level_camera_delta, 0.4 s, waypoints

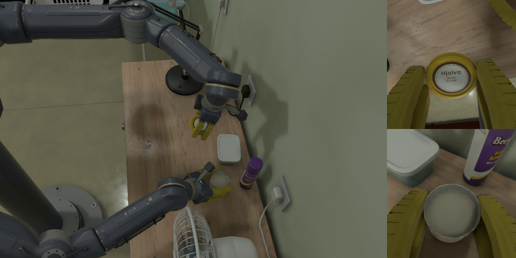R 166 1053 479, 71 55 45, 54 0 -84, 59. L 84 879 595, -15 98 14, -16 12 -98, 62. Camera 1093, 6 84 55, 100 -7 0

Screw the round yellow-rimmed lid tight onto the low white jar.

R451498505500480500490 L500500500500500500488
